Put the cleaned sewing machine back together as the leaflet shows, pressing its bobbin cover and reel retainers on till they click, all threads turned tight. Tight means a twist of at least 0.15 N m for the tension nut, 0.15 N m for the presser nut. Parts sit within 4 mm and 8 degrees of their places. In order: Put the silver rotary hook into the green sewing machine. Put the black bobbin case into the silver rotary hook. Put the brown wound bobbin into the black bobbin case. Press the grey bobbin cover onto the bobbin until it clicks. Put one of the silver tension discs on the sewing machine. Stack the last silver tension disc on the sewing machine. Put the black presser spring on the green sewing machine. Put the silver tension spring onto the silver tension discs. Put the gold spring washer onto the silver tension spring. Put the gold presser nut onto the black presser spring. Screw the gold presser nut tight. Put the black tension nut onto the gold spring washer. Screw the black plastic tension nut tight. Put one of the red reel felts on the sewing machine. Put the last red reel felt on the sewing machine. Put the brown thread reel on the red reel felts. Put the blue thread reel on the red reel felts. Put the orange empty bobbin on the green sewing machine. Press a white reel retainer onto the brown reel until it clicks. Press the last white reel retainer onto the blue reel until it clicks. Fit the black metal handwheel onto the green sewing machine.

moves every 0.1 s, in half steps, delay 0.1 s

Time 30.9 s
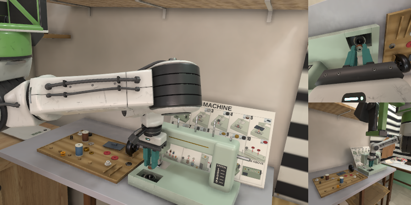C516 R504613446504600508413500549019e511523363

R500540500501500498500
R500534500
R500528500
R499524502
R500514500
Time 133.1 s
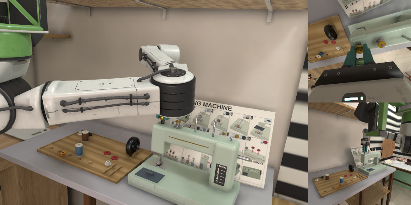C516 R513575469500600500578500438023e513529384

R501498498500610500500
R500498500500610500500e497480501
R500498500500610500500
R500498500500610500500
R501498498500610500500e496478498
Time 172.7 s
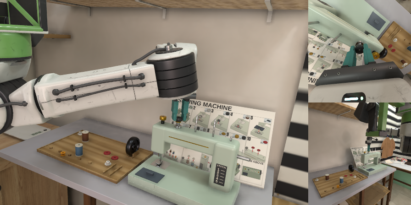C516 R527573461500600500401500490025e511518376

R500498500500610500500e495478502
R500498500500610500500
R500498500500610500500e492472502
R500498500500610500500
R500498500500610500500e496488503
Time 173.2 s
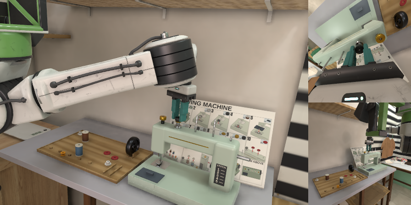C516 R527573461500600500438500579025e509512376

R500498500500610500500
R500498500500610500500
R500498500500610500500e500502500
R500498500500610500500e503510499
R500498500500612500500
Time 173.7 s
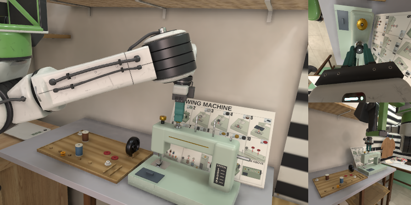C516 R527573461500600500533500594025e509509377

R500498500500612500500
R500498500500602500500e491474504
R500498500500564500500
R500498500500526500500
hold
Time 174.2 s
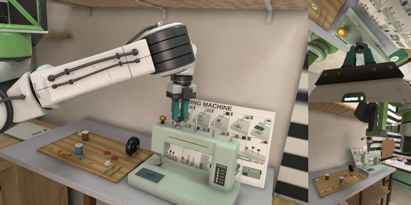C516 R527573461500600500590500543025e508506377

hold
R500498500500500500510
hold
hold
hold
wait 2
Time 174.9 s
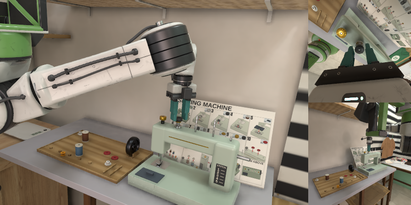C516 R527573461500600500591500542035e507506377

R500500500500492500500
R500500500500454500500
R500500500500414500500e507520495
R498500499500394500500
R498498499500390500500
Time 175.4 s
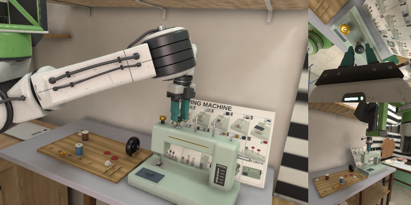C516 R527573461500600500573500568035e508509377

R500500500500390500500e508526498
R500500500500390500500
R500500500500390500500e506522501
R501500498500390500500
R500498500500390500500e504518500
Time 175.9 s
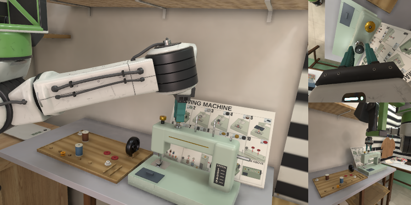C516 R527573461500600500482500598035e510515376

R498500499500390500500
R500500500498390499500
R500500500498390499500e504518502
R500498500500390500500
R498498499500390500500e503516499
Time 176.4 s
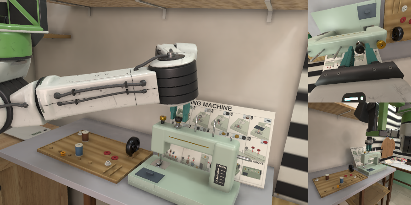C516 R527573461500600500407500537035e512521376

R500500500500390500500
R499500502500390500500e502514501
R500500500500390500500
R498498499500390500500e501510498
R498500499500390500500
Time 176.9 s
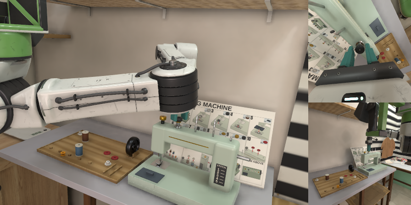C516 R527573461500600500419500442035e513526377

R500500500501390498500
R500500500501390498500e502514501
R500498500500390500500
R500500500500390500500e501506503
R500500500500390500500e498482499
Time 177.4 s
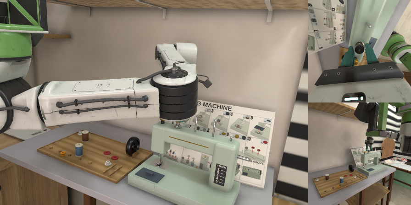C516 R527572461500600500506500400035e513529377

R501498498500390500500e497478496
R500498500500390500500
R500500500500390500500e501508503
R498500499501398498500
R500500500501436498500
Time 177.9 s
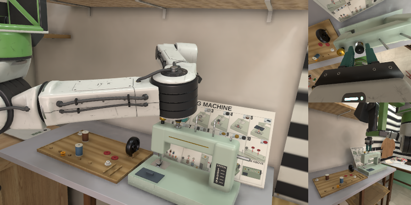C516 R527573461500600500587500452035e513528377

R500500500500476500500
hold
R498498499500500500481
hold
hold
hold
